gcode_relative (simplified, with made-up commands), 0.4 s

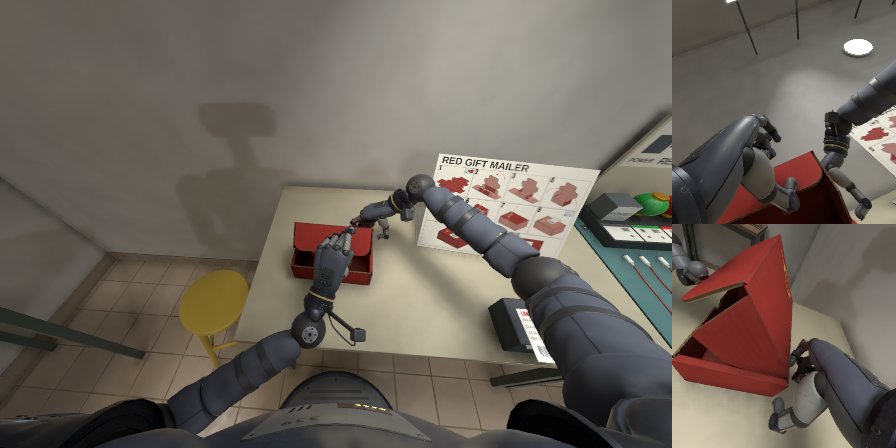R 559 -103 840, -19 7 -98, 34 94 0, 34, tips 15 13 109, 15 80 110, 6 44 75, -10 40 66, -21 39 59. L 447 -42 974, 88 -44 -21, -22 2 -98, 39, tips 15 -8 110, 15 -80 111, 6 -44 75, -10 -40 66, -22 -39 60. Base. Head 0 50. Camera 127 0 1417, 64 0 -77, 0 -100 0

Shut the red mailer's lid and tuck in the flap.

T1 G91 G1 X0.0 Y0.0 Z0.0 A0.0 B0.0 C0.0 S34.2
T2 G91 G1 X15.7 Y4.4 Z-3.2 A2.5 B12.3 C2.8 S43.4
T2 M100 (thumb) -1.2 2.3 6.7
T2 M100 (index) -0.1 -3.7 5.6
